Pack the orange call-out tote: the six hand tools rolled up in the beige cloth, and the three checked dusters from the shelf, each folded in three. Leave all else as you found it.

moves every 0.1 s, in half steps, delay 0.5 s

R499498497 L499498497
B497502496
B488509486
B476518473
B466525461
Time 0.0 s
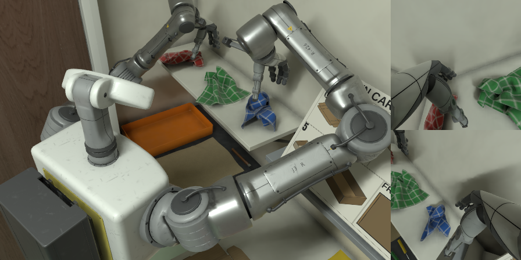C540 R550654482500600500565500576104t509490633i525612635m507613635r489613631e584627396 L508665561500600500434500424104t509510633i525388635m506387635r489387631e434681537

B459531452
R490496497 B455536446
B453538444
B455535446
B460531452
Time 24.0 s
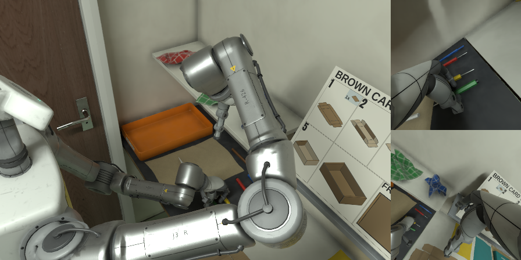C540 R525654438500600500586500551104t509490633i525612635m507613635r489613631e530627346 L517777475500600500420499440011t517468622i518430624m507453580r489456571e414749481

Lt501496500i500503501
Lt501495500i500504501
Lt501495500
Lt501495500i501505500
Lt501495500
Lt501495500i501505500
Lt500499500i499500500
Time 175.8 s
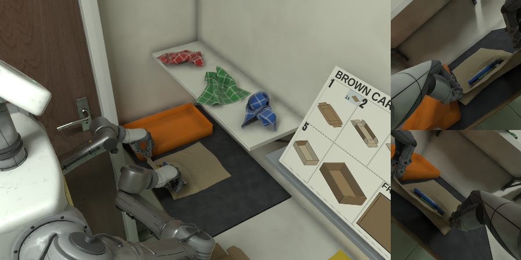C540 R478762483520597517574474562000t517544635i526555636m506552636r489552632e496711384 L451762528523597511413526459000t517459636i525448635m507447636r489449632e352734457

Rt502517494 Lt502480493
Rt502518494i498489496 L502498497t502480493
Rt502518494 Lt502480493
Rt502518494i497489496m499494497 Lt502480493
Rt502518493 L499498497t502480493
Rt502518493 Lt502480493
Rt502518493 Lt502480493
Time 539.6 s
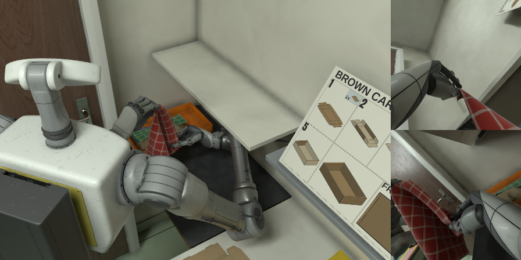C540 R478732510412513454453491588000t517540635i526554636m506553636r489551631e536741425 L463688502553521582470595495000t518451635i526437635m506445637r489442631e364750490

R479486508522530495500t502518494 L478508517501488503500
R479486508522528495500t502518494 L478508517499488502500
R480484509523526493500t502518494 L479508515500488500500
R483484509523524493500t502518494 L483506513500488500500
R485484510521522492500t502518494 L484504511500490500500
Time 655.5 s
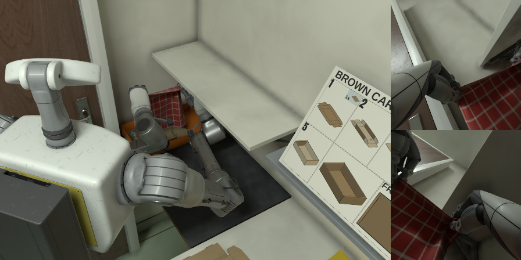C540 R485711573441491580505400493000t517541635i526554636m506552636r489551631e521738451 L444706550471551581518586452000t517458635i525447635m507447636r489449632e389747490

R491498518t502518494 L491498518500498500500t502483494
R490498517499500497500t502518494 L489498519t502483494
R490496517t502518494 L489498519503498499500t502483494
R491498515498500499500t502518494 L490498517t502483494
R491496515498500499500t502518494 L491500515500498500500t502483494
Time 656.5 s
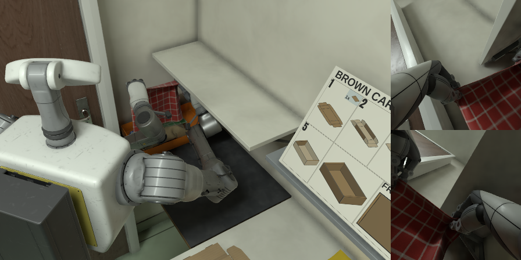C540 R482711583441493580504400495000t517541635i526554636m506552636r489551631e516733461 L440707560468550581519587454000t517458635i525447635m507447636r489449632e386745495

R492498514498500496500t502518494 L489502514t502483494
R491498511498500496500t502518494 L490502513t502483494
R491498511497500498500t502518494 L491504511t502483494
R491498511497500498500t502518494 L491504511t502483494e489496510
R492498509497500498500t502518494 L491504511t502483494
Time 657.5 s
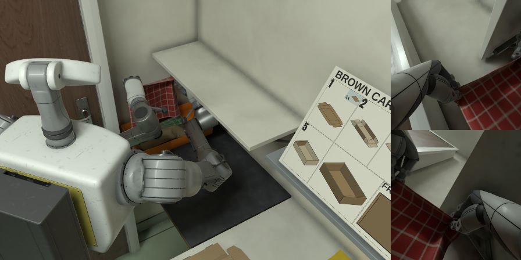C540 R477711592441499581501400499000t517541635i526554636m506552636r489551631e512728468 L436709569467550580519587454000t517458635i525447635m507447636r489449632e382744497

R493500508495502497500t502518494 L493506508498500499500t502483494
R494500506495502497500t502518494 L494506506t502483494
R494500506t502518494 L494506506t502483494
R495502504498500496500t502518494 L495506504t502483494
R496502502496500495500t502518494 L495506504t502483494
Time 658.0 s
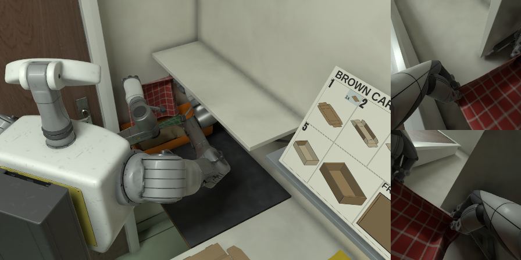C540 R475712596442503581498400503000t517541635i526554636m506552636r489551631e511726471 L434711572467550580519586454000t517458635i525447635m507447636r489449632e379744498

R497500501495502497500t502518494 L496506502498500499500t502483494
R498500499495500497500t502518494 L497506501t502483494
R498502499495500497500t502518494 L498504499t502483494
R498504499496500495500t502518494 L498506499t502483494
R498506499496500495500t502518494 L497506501t502483494
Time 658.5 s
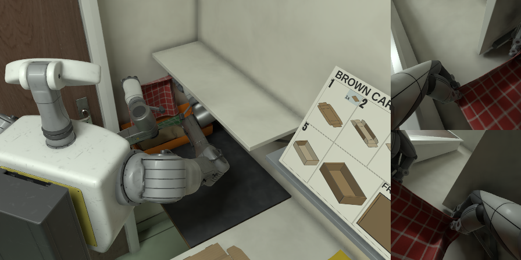C540 R474713598442507581496400506000t517541635i526554636m506552636r489551631e510725472 L433713574467551579520586453000t517458635i525447635m507447636r489449632e378744498

R498504499497500498500t502518494 L497506501498500499500t502483494
R498504499497500498500t502518494 L498504499t502483494
R497504498497500498500t502518494 L499504497t502483494
R498502499497500498500t502518494 L499502497t502483494
R498502499497500498500t502518494 L498500499t502483494
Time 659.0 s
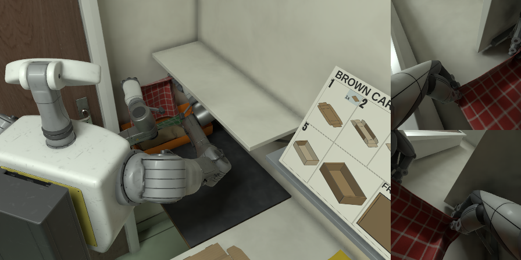C540 R474715599443514581492401511000t517541635i526554636m506552636r489551631e512725471 L432715575467552579520586452000t517458635i525447635m507447636r489449632e378745497

Rt502518494 L498500499t502483494
Rt502518494 Lt502483494
Rt502518494 Lt502483494
Rt502518494 Lt502483494
Rt502518494 Lt502483494
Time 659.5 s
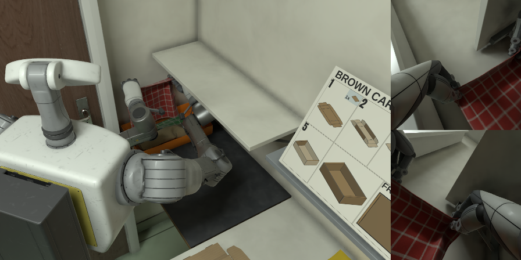C540 R474717599443517580490401514000t517541635i526554636m506552636r489551631e512725471 L432717575467553579520585451000t517458635i525447635m507447636r489449632e377745497

Rt502518494 Lt502483494
R500496496t502518494 Lt502483494
Rt502518494 L499496497t502483494
Rt502518494 Lt502483494
Rt502518494 Lt502483494
Rt502518494 L499498497t502483494
Rt502518494 Lt502483494
Rt502518494 Lt502483494
Rt502518494 Lt502483494
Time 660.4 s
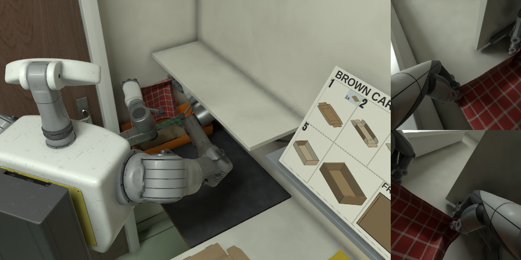C540 R474717599443517580490402514000t517541635i526554636m506552636r489551631e513725471 L432717575467553579520585451000t517458635i525447635m507447636r489449632e377745497

R499498497498502499500t502518494 Lt502483494
R500498496498504496500t502518494 L499498497498500499500t502483494
R499500495496504495500t502518494 Lt502483494
R499500495495506497500t502518494 L500498496t502483494
R499500495493506496500t502518494 L499500495500502500500t502483494
R499500495493506496500t502518494 L499500495498502499500t502483494
R498500496493508496500t502518494 Lt502483494
R498500496491508495500t502518494 L500500496498500499500t502483494
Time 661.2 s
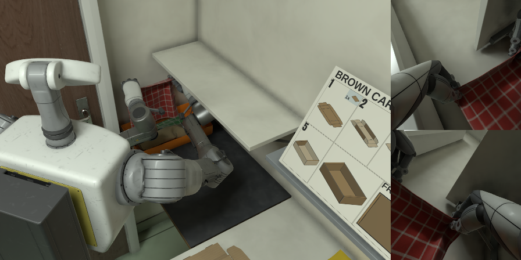C540 R474717599445520581489402517000t517541635i526554636m506552636r489551631e514726469 L432717575468553578521585451000t517458635i525447635m507447636r489449632e378745496

R499500495491508495500t502518494 Lt502483494
R500500496493508496500t502518494 L499498495497502501500t502483494
R499500497494508494500t502518494 Lt502483494
R498500496496506495500t502518494 Lt502483494
R500500496495504497500t502518494 L499500497t502483494
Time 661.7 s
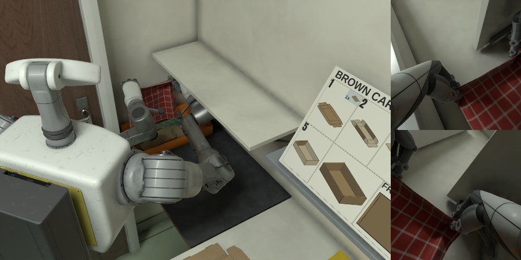C540 R474718598451527583487404523000t517541635i526554636m506552636r489551631e514729467 L432717575469554578521584450000t517458635i525447635m507447636r489449632e378745496

R500498496497504498500t502518494 Lt502483494
R499498497t502518494 Lt502483494
Rt502518494 Lt502483494
Rt502518494 Lt502483494
Rt502518494 Lt502483494
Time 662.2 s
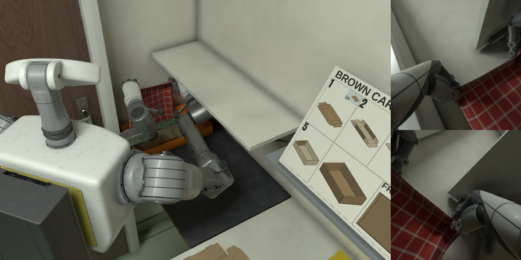C540 R474719598457534584485406530000t517541635i526554636m506552636r489551631e514732464 L432717574469555577520583448000t517458635i525447635m507447636r489449632e378746496

Rt502518494 Lt502483494
Rt502518494 Lt502483494
Rt502518494 Lt502483494
Rt502518494 Lt502483494
Rt502518494 Lt502483494
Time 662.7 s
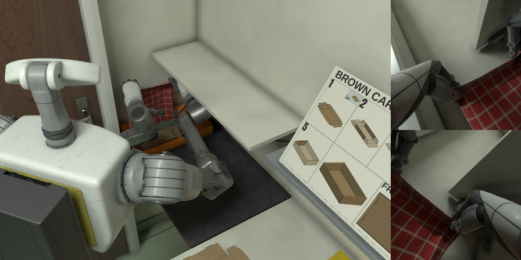C540 R474719598459535584484406532000t517541635i526554636m506552636r489551631e513732463 L432717574469555577520583448000t517458635i525447635m507447636r489449632e378746496

Rt502518494 Lt502483494
Rt502518494 L499498497498500499500t502483494
R500498496t502518494 L500498496t502483494
R501496494t502518494 L500498493t502483494
R502496492t502518494 L501500491t502483494
R502496492t502518494 L502500492t502483494
R505498491t502518494 L502500492t502483494
R505498491t502518494 L503500490t502483494
R505498491502500501500t502518494 L503500490t502483494
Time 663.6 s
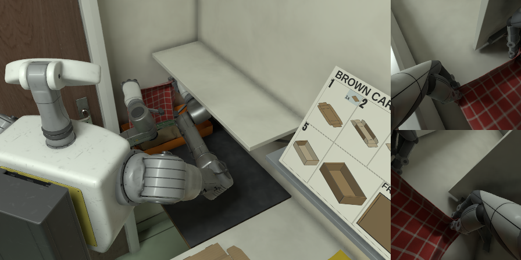C540 R474719598459535584484406532000t517541635i526554636m506552636r489551631e513733463 L433717574469556577521583448000t517458635i525447635m507447636r489449632e378746495

R503496490t502518494 L503500490498500499500t502483494
R503496490t502518494 L503502490t502483494
R504496489t502518494 L503502490t502483494e501498503
R504498489t502518494 L503500490t502483494
R503498490t502518494 L502500489t502483494
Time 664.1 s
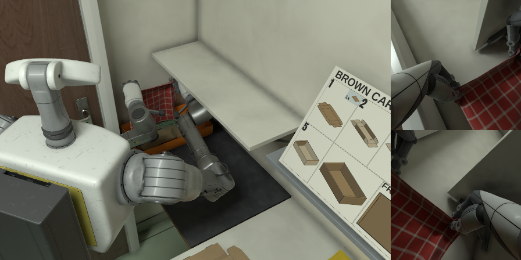C540 R475719596459535584484406532000t517541635i526554636m506552636r489551631e515733461 L434718572469556577521583448000t517458635i525447635m507447636r489449632e379746494

R502498492t502518494 L503502490498500499500t502483494
R503498490t502518494 L503502490t502483494
R505498491t502518494 L503500490t502483494
R505500491t502518494 L503502490498500499500t502483494
R503500490t502518494 L503502490t502483494
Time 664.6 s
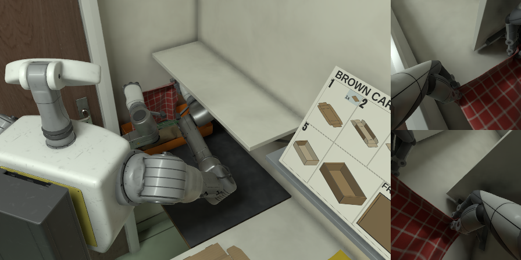C540 R476719593459535584485406531000t517541635i526554636m506552636r489551631e516734459 L435719570470557576521582447000t517458635i525447635m507447636r489449632e379747494

R503500490498500499500t502518494 L503502490498500499500t502483494
R503500490t502518494 L503502490t502483494
R503500490498500499500t502518494 L502502489498500499500t502483494
R503502490498500499500t502518494 L502504489t502483494
R503502490497500498500t502518494 L502502492498500499500t502483494
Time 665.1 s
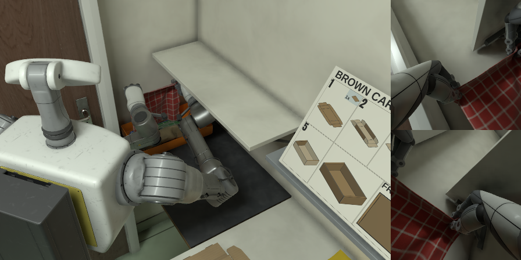C540 R478719592458535584485406531000t517541635i526554636m506552636r489551631e517735457 L436720568470558576522581446000t517458635i525447635m507447636r489449632e381747493

R503502490t502518494 L502502492t502483494
R503502490498500499500t502518494 L503502490498500499500t502483494
R503502490497500498500t502518494 L503504490497500501500t502483494
R503502490497500498500t502518494 L503504490497500501500t502483494
R503502490497500498500t502518494 L502504489497500498500t502483494
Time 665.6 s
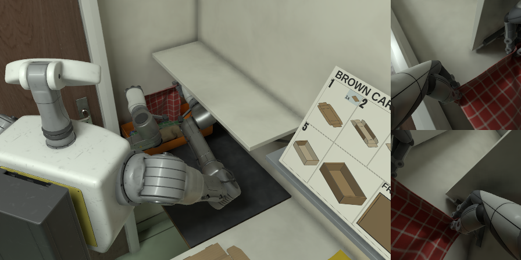C540 R479720590459536584484407533000t517541635i526554636m506552636r489551631e519736456 L437721566471559575522580445000t517458635i525447635m507447636r489449632e382748491

R503504490495500497500t502518494 L502502489t502483494
R502504492495500497500t502518494 L503502490498500499500t502483494
R502504492497500498500t502518494 L503504490498500499500t502483494
R502504492497500498500t502518494 L503504490498500499500t502483494
R503504490495500497500t502518494 L501502491498500499500t502483494
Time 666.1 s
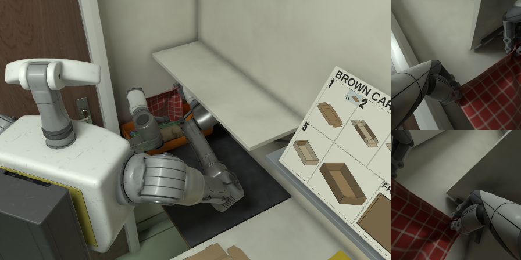C540 R480721587459540582483408536000t517541635i526554636m506552636r489551631e522736453 L439722564471561574522579443000t517458635i525447635m507447636r489449632e383749489

R504504493t502518494 L501502491498500499500t502483494
R501502494497500498500t502518494 L502502492498500499500t502483494
R500502496t502518494 Lt502483494
R500500496498500499500t502518494 L500500496498500499500t502483494
Rt502518494 Lt502483494
